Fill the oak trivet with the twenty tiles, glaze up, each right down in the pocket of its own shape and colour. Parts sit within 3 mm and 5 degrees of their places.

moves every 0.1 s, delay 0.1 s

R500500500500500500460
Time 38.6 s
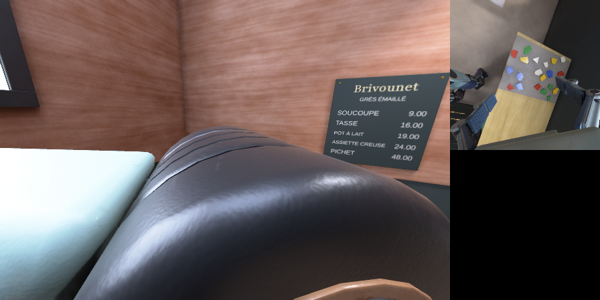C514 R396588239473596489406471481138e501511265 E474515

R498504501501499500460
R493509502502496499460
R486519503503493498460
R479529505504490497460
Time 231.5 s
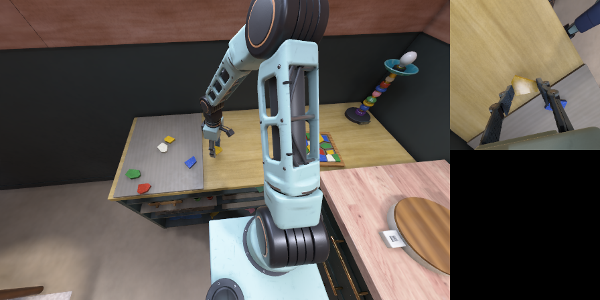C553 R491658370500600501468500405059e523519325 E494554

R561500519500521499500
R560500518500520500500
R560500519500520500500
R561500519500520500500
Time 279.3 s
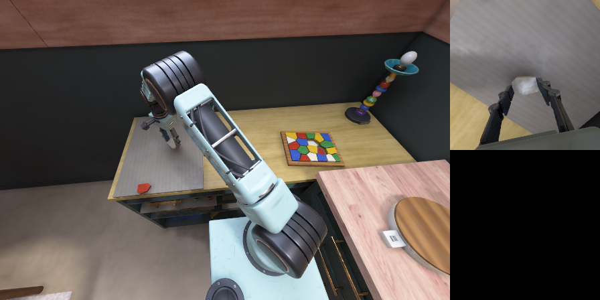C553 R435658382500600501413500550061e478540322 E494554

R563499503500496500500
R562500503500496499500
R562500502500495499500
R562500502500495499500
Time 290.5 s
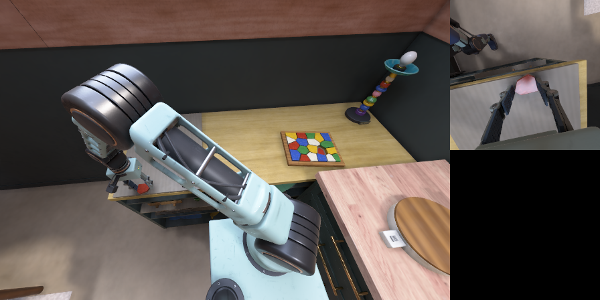C553 R407667324500600501401500484056e463535297 E494554

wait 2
R500494500
R501487500
R508482502500499500500
R518483504500497500500
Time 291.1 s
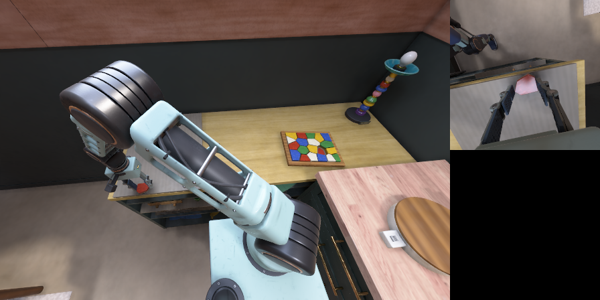C553 R407665324500600501401500484056e464533296 E494554

R530486507500495500500
R542491510500494500500
R554494513500493500500
R561497515500492499500
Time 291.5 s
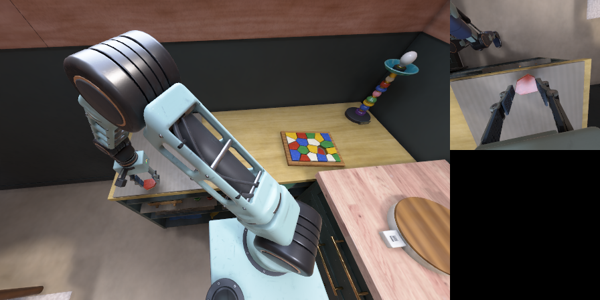C553 R419659327500600501402500478056e473524298 E494554

R563499515500491499500
R563500515500491499500
R563499515500491499500
R563500515499491499500
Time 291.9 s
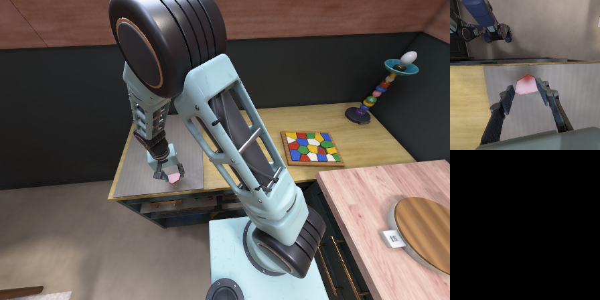C553 R446658333499600501406500465056e487516302 E494554

R563500515499491499500
R562500515500491499500
R563500515500492499500
R563500515500492499500
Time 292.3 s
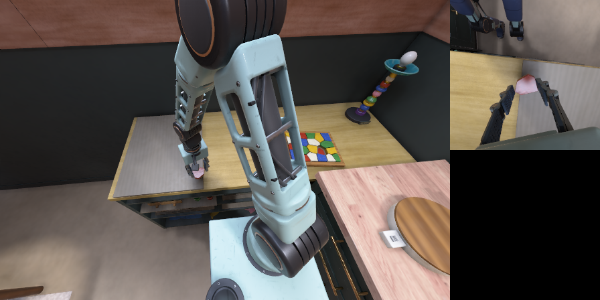C553 R474658340500600500412500453056e503511307 E494554

R563500515500491500500
R563500515500491499500
R562500515501491499500
R563499516501491499500
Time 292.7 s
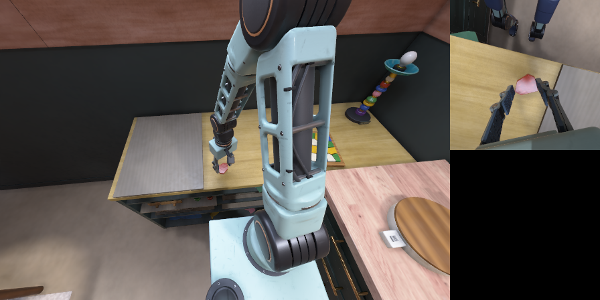C553 R501658346499600500419499442056e519509311 E494554

R563499515500491499500
R563500515500491499500
R563500515500491500500
R563500515500491500500
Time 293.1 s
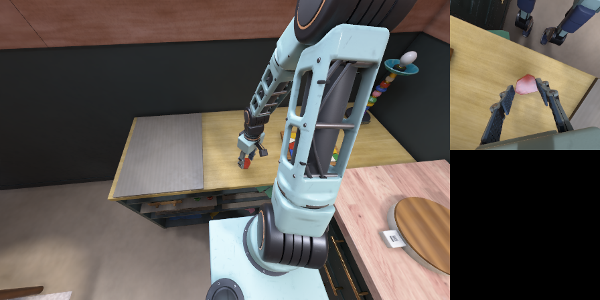C553 R529658352500600500428500431056e537509313 E494554

R564500515500491499500
R563500515501492499500
R563499515501491499500
R563499515500491499500
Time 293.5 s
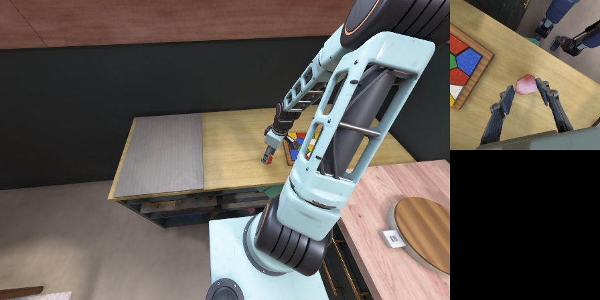C553 R557658359499600500437499422056e555513313 E494554

R563500515500491499500
R563500515501491500500
R563499515501491500500e537519495
R563499515501491499500e535522497
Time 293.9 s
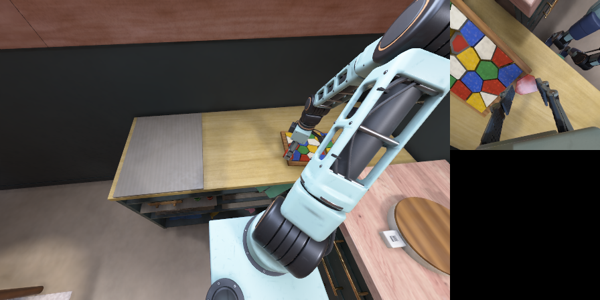C553 R584658365499600500449499414056e570519312 E494554

R563500516501491499500
R561500515501492499500
R557500513500493499500
R548502511500493499500
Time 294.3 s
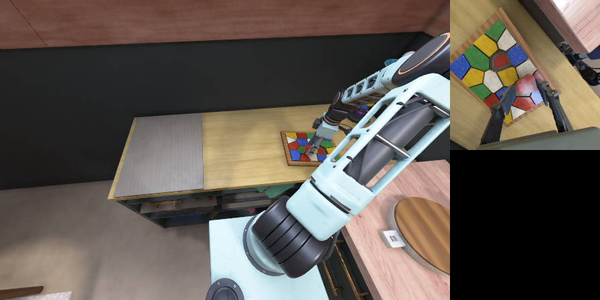C553 R611658372499600499461499408056e585530311 E494554

R535503509501495499500
R524504507501497499500
R515505504501498499500
R508505502
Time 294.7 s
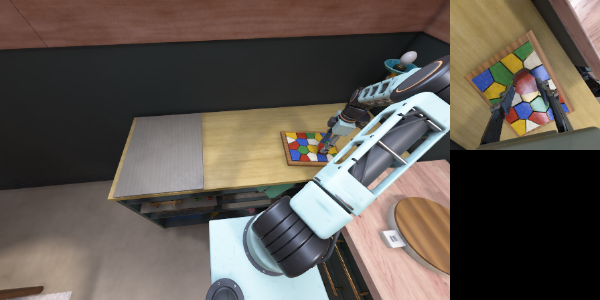C553 R628659376499600499468499405056e592540312 E494554

R502505501
R500503500
R500502500
hold
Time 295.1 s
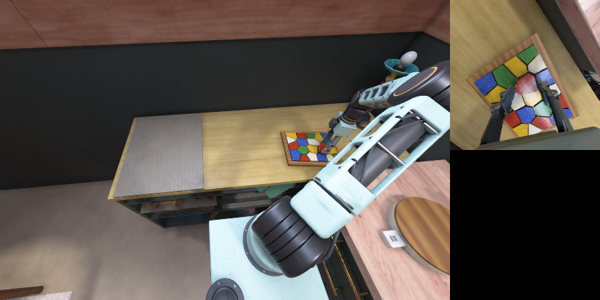C553 R630662376500600500469500405056e594542312 E494554

hold
hold
R500503500500499500500
R500507500499499500500
R500508500
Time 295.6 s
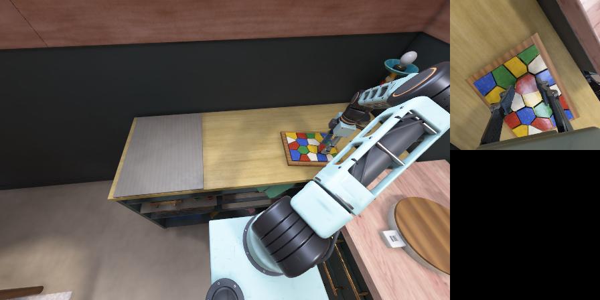C553 R630663376500600500470500405056e594542313 E494554

R500507501
R500504500
R500503500
hold
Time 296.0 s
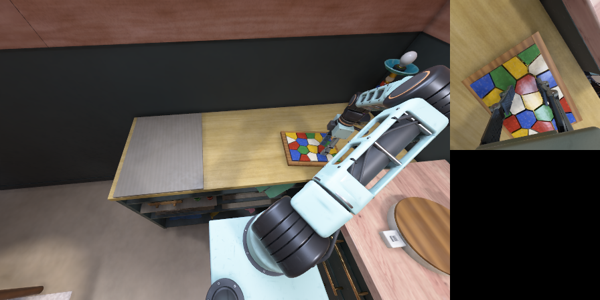C553 R630665376500600499470499405056e594545314 E494554

hold
hold
R500500500500500500510
R500500500500500500509
hold
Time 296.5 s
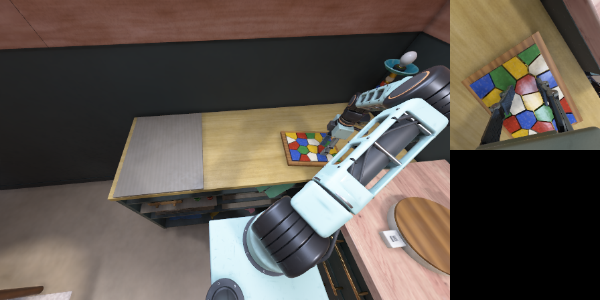C553 R630666376500600499470499405058e594545314 E494554

hold
hold
hold
R499493500
R498485500
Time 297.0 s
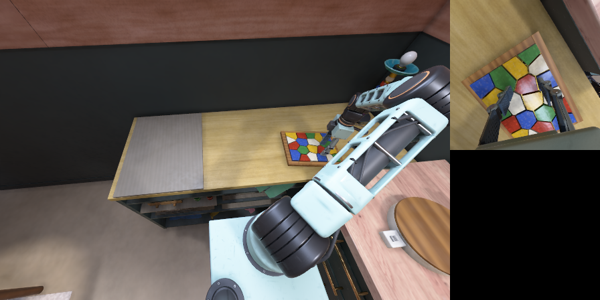C553 R630665376500600499470499405065e594545314 E494554

R492478500
R483475500
R470469502
R460465502
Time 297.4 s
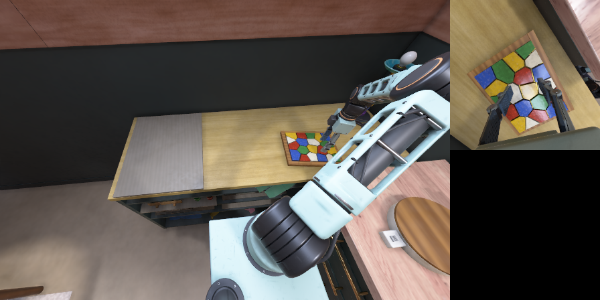C553 R625656376500600499470500405065e591538312 E494554

R455465502
R458469502500500501500
R467477502
R477485501
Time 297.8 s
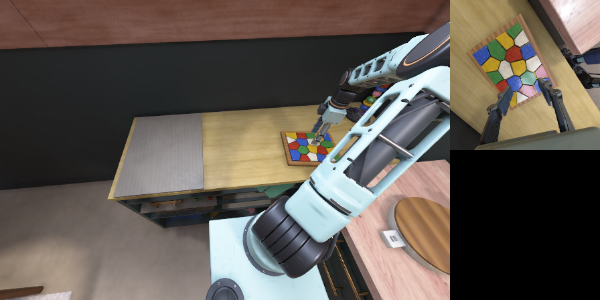C553 R607641377500600500470501405065e580524309 E494554

R488493500
hold
hold
hold
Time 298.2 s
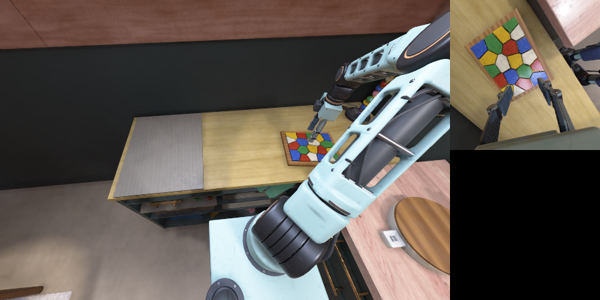C553 R602638377500600500470500405065e576521308 E494554

hold
hold
hold
hold
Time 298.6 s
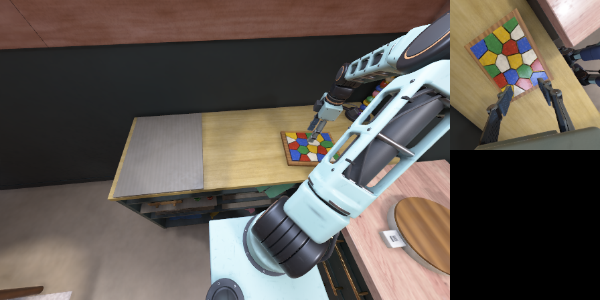C553 R602638377500600500470500405066e577521308 E494554

hold
hold
hold
hold
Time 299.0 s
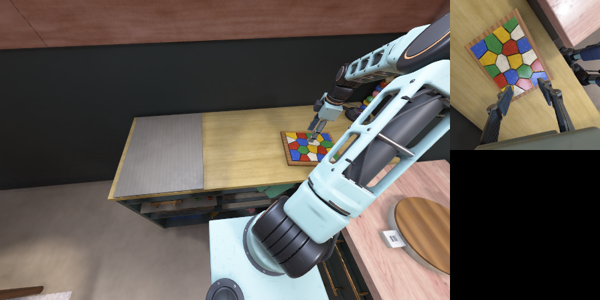C553 R602638377500600500470500405066e577521308 E494554

done
